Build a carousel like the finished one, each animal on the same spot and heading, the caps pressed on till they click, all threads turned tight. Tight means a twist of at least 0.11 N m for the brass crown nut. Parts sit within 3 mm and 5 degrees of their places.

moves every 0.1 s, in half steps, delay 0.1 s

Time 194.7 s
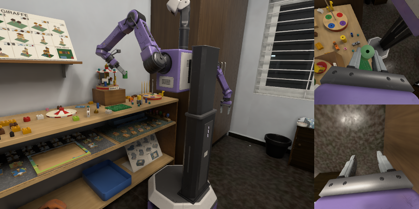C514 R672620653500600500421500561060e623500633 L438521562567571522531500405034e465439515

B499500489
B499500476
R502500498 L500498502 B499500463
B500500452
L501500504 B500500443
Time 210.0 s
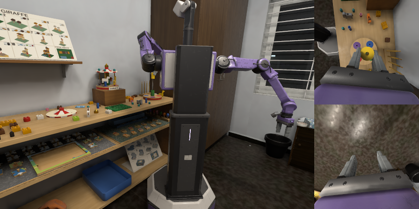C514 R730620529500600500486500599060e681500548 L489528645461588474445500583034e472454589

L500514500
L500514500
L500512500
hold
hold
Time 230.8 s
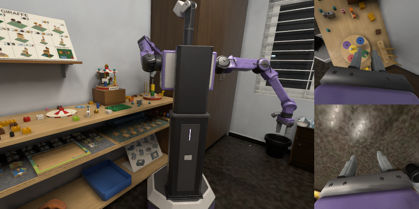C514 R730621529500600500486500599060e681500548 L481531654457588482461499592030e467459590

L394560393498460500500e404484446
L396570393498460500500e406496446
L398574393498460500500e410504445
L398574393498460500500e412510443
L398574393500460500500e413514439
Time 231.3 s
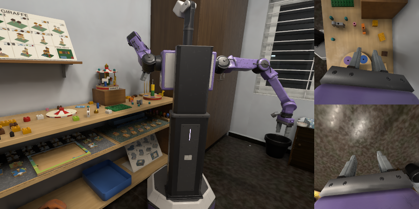C514 R730621529500600500486500599060e681500548 L460543633463588471437499578033e448457579

L401576396500460500500e418522440
L417584410500466500500e430532454
L436592429498474500500e448540476
L461588458498484500500
L480572479
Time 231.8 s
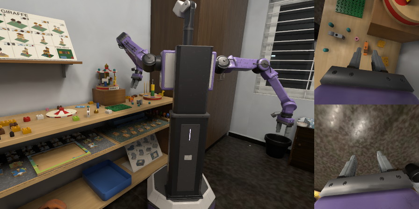C514 R730620529500600500486500599060e681500548 L443560614472588463420500560033e435463571

L493546493
hold
hold
hold
hold
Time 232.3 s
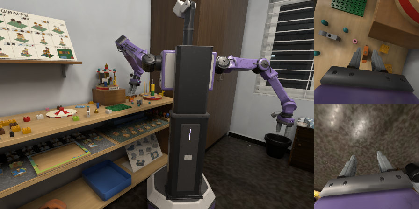C514 R730620529500600500486500599060e681500548 L441567613472588462419500558033e434466572

L502516502
L502532502
L502548500
L500556500e497532521
L500556500
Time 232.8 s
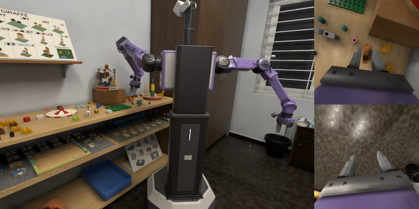C514 R730620529500600500486500599060e681500548 L442574613472588462419500558033e435469576

L500548500
L500532500
hold
hold
hold
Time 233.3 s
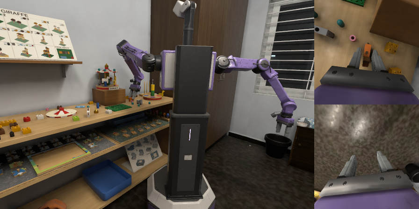C514 R730620529500600500486500599060e681500548 L442580613472588462419500559033e435473578

hold
L500500500500500500467
hold
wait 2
L500486500
L502462502500496500500
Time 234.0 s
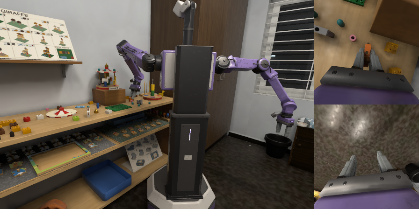C514 R730620529500600500486500599060e681500548 L442580613472588462419500559019e435473578

L516432512500480500500
L535406529500452500500e521458495
L556392550500422500500e538458510
L575390567500400500500e550462523
L585394578500386498500e557466527
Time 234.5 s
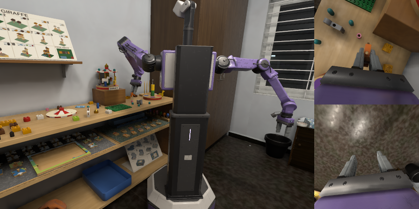C514 R730620529500600500486500599060e681500548 L447565618484588456406499533019e440465578

L592396583500380498500e555472526
L593396587500378498500e548474519
L593396589500378498500e540474512
L590396593500378498500e537472504
L588398594500376498500e534468497
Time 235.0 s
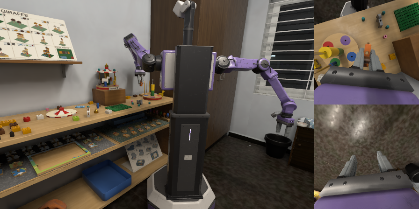C514 R730620529500600500486500599060e681500548 L466543635522588459412499452019e450459582

L586412596500376498500e533466493
L586436598500376498500e535466492
L577478593500384498500e536474498
L566526585502396500500e536486509
L549562565502420500500
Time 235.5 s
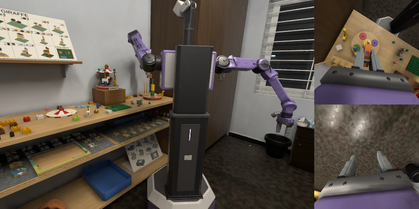C514 R730620529500600500486500599060e681500548 L483530654546588489477499403019e457453582

L526576538502452500500
L511564517502476500500
L501542504
hold
hold
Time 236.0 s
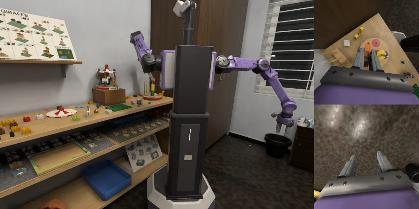C514 R730620529500600500486500599060e681500548 L488541661547588503506500400019e459455584

hold
hold
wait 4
L500502500
L498504502
L498508502
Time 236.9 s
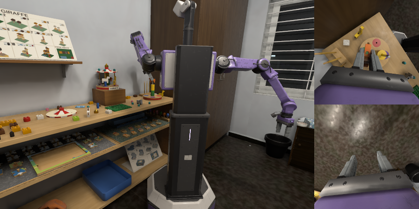C514 R730620529500600500486500599060e681500548 L488542661547588503506500400019e459455585

L500510502
L500512500
L500512500
L500512500
L500512500
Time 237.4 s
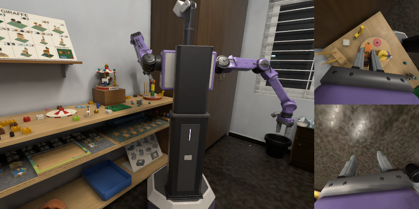C514 R730620529500600500486500599060e681500548 L488544661547588503506500400019e459456585

L500510500
L500506500500502500500
hold
hold
hold
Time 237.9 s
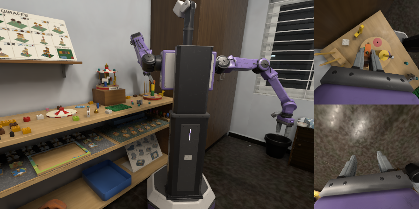C514 R730620529500600500486500599060e681500548 L488545661547588503505500400019e459457586

L498518498
L498538498
L498566498
L500582500
L500588498
L502596498
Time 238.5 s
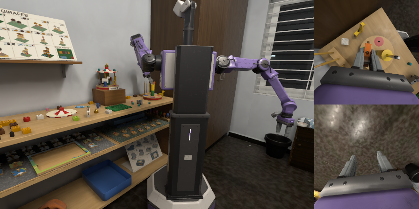C514 R730620528500600501486499599060e681500548 L487553661547588504506501400021e459461589

L502588502
L501558506
L502530502
L502508498502498500510
L502500498502498500508
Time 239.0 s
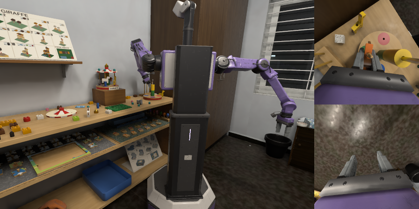C514 R730620529500600500486500599060e681500548 L487566661547588502505500400020e458467593

L500500500500500500500
hold
hold
hold
hold
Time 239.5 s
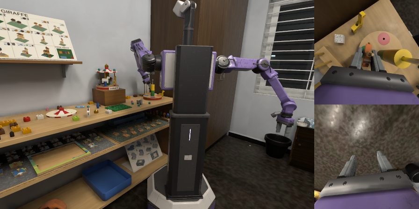C514 R730620529500600500486500599060e681500548 L488566661547588503505500400028e458467593

L500478500
L500454500
L500416500
L498388500500500502500
L489366510499506508500
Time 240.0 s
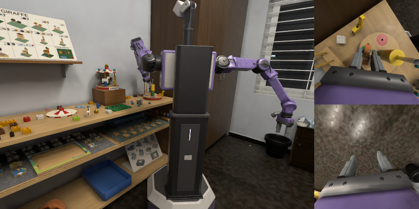C514 R730620529500600500486500599060e681500548 L488558661547588503506500400028e459461589

L473364524499514518500
L440392558502532538500
L411432589505550558500
L395474608509558567500
L399504607512556565496
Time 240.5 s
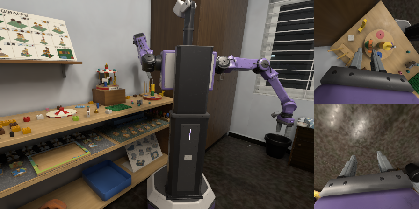C514 R730620529500600500486500599060e681500548 L477536671527596498487501401028e468462593

L427530578512540549500
L456544543509524529500
L480540517
hold
hold
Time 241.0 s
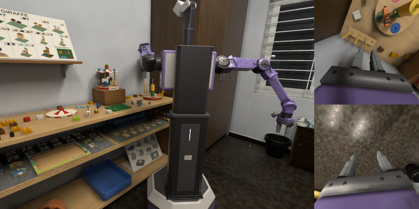C514 R730620529500600500486500599060e681500548 L466541683500600500465500406024e473474600

hold
hold
L500500500
L502510502
L505528503
L505550503
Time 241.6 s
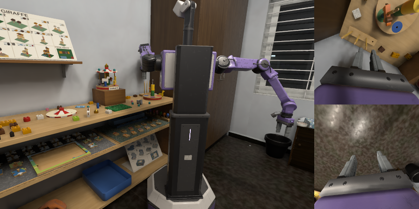C514 R730620529500600500486500599060e681500548 L466542683500600500465500406024e473475601

L502564502
L500570500
L500564500
L500550500
hold
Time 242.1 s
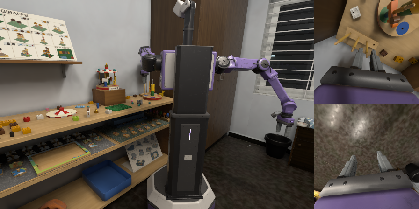C514 R730620529500600500486500599060e681500548 L466555683500600500465500406024e474480602

L500512500
hold
hold
L500500500500500500476
hold
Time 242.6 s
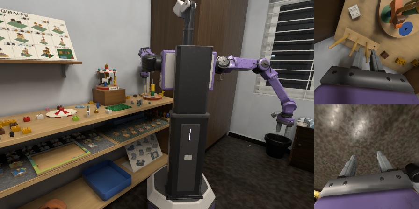C514 R730620529500600500486500599060e681500548 L466557684500600500465500406021e474481603

hold
hold
L500496500
L500476500
L504452497500504500500
L520426489500518500500
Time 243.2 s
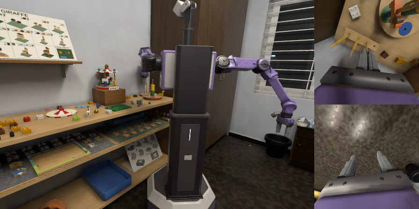C514 R730620529500600500486500599060e681500548 L466554684500600500464500407006e474479602

L545416475500536500500
L581430463500564500500
L613454456498590500500e523428468
L637476456498606500500
L641486460498614500500
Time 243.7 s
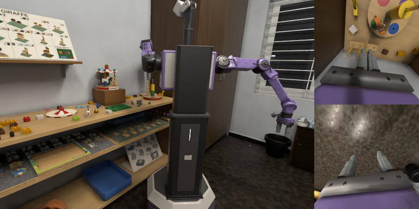C514 R730620529500600500486500599060e681500548 L483542677500600500427500432006e478465596

L633490455498614500500
L614490442500614500500
L586488416500614498500
L556490392500610498500e461436445
L521500377498598498500
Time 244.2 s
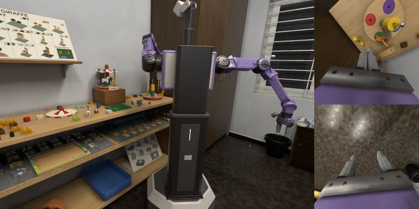C514 R730621529500600500486500599060e681500548 L505540664499600501400499506006e479454590

L497514379498580500500
L487532407498554500500
L487542443498530500500
L494536475
hold
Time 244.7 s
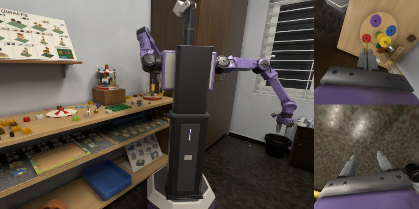C514 R730620529500600500486500599060e681500548 L504545647500600500410499543006e471448582

L498508498
hold
hold
hold
hold
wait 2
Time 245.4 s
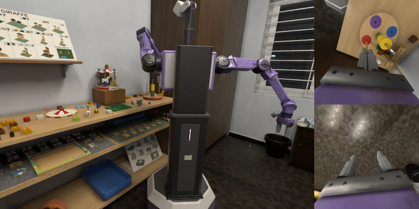C514 R730620529500600500486500599060e681500548 L504546647499600500410500543006e471448583

L500502500
L500506498
L500510498
L500514498
L500514500
L500514500
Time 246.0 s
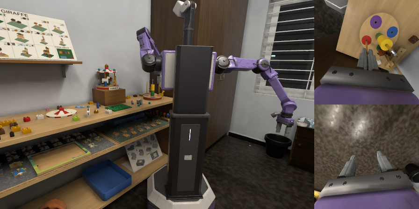C514 R730620529500600500486500599060e681500548 L504548646499600500410499543006e471449583

L500514500
L500514500
L498514500
L498514500
L498514500
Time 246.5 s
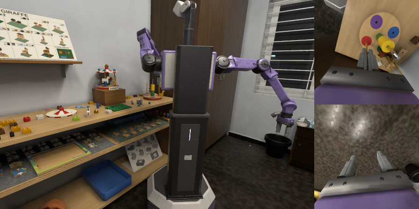C514 R730620529500600500486500599060e681500548 L504551646499600500410500543006e472450584

L500514500
L500512500
hold
hold
hold
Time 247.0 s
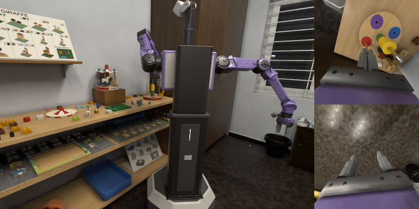C514 R730620529500600500486500599060e681500548 L504553646499600500410500543006e472451585

hold
L500506500
L500514500
L500520500
L500520500
L500514500
L500508500500500500514
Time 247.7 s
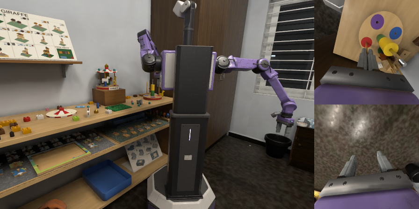C514 R730620529500600500486500599060e681500548 L504556647499600500410500543006e473452587

hold
hold
hold
hold
hold
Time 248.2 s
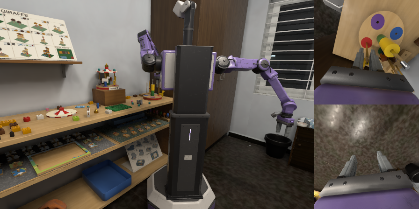C514 R730620529500600500486500599060e681500548 L504557647499600500410500543020e473452587

L500478500
L500452498498500500500
L498420486494496503500e489470469
L497406466485486506500
L489434419463464510500
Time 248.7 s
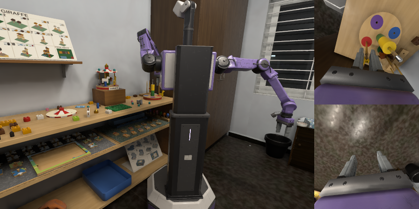C514 R730620529500600500486500599060e681500548 L504549646499600498409500542020e472448583

L484476373439442512500
L477516340424424508500
L473534328421414498514
L465538329425408487500e423516490
L459536332430404479500
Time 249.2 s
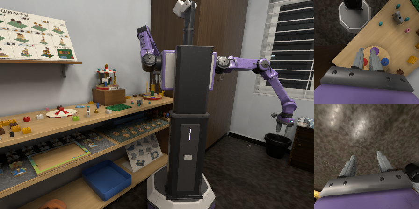C514 R730621529500600500486500599060e681500548 L501546619505591458400505498034e468447580

L453532339438400469500
L448528346448396464500
L443522355459394458500
L438518362469394454500
L435514372479396455500e405512357
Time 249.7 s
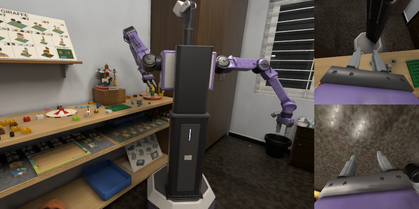C514 R730620529500600500486500599060e681500548 L491552591554567448424512436034e445450568

L431510383487398455500e457494391
L420506393494396460500e492484436
L404502402501394465500e496494472
L386498409508390470500e484516499
L369498411510390476500e465544510
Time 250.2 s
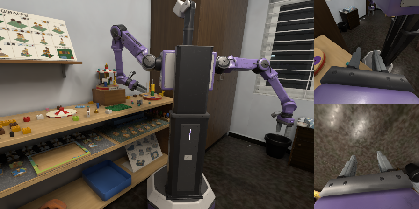C514 R730621529500600500486500599060e681500548 L476554567592539500492519402034e433451547

L355496413513390482500e448568506
L347496415512392488500e438584490
L341492418513394494500e439586471
L335492419510398498500e445578448
L332490421508400501500e459560430
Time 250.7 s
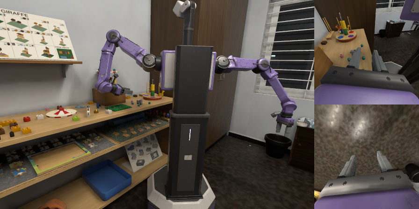C514 R730620529500600500486500599060e681500548 L444552549564523573569523432034e422466544

L328490424506404501500e471542421
L325490430502406502500e484528424
L322490435500408502500e491518443
L316490440496410501500e495514466
L313490442494412499500e498508486
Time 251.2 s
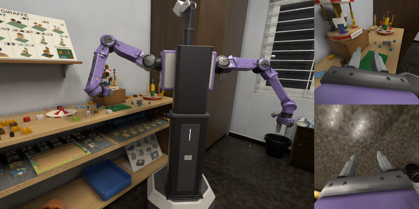C514 R730620529500600500486500599060e681500548 L409550535505521598596525489034e418472531

L312492449491416497500e500502502
L312492453491420495500e500500514
L313494456491424491500e500500526
L314498462490428487500e500500536
L315502470489434483500e498506541
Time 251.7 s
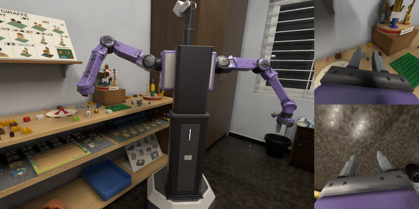C514 R730620529500600500486500599060e681500548 L372549525455527585589523540034e418473533

L316508476489438481500e496514541
L319516484490444477500e493524535
L323524491492450475500e490536526
L328536501496456472500e485552510
L335548508497462470500
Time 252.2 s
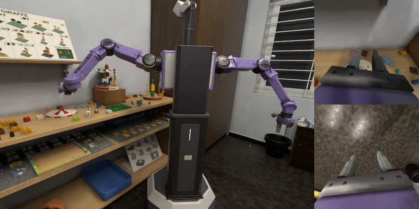C514 R730620529500600500486500599060e681500548 L339551522433539563572515568034e416477538

L355568515502472471500
L377584517502480475500
L415586511503486483500
L450576504
L478550499499494496500
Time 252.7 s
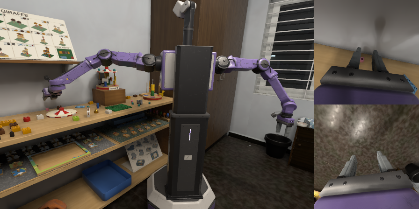C514 R730620529500600500486500599060e681500548 L310567525432552551560500580034e413499530

hold
L498508500
hold
hold
hold
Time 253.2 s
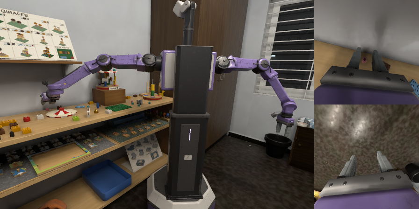C514 R730620529500600500486500599060e681500548 L308572525431553550559500581034e413502528

L500522500
L500542500
L500558498
L498556498
L500540498
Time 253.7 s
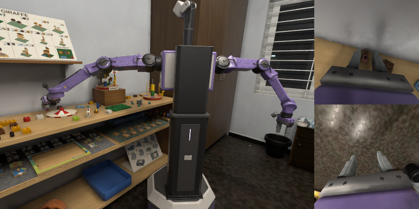C514 R730620529500600500486500599060e681500548 L308579524431553550559500581034e413508524

hold
hold
hold
hold
hold
L500500500500500500466
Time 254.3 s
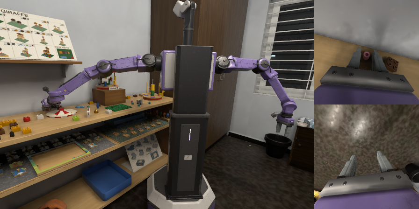C514 R730620529500600500486500599060e681500548 L308582524431553550559500581034e414511523

hold
hold
hold
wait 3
Le499498494
hold
